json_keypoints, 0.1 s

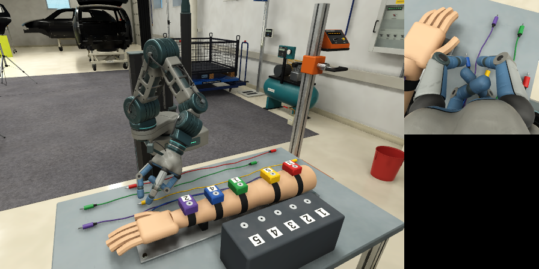R 529 -209 51, 27 -62 -74, -83 24 -51, 0, tips 0 -28 157, 28 0 158, 0 -16 129, 24 0 98. Base. Camera 1150 -339 552, -81 40 -42, 44 90 1
{"arm": {"points": [495.6, -135.3, 139.6, 536.8, -211.9, 56.3, 520.2, -207.1, 46.2], "thumb": [0.0, -28.4, 157.4], "index": [28.4, 0.0, 157.6], "middle": [0.0, -16.2, 128.6], "ring": [23.6, 0.0, 97.5]}, "base": [0.0, 0.0, 0.000]}

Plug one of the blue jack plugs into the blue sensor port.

{"arm": {"points": [502.4, -133.3, 128.2, 544.2, -212.2, 47.4, 527.3, -208.5, 37.5], "thumb": [0.0, -28.5, 157.3], "index": [28.4, 0.0, 157.8], "middle": [0.0, -17.7, 126.7], "ring": [23.5, 0.0, 99.4]}}
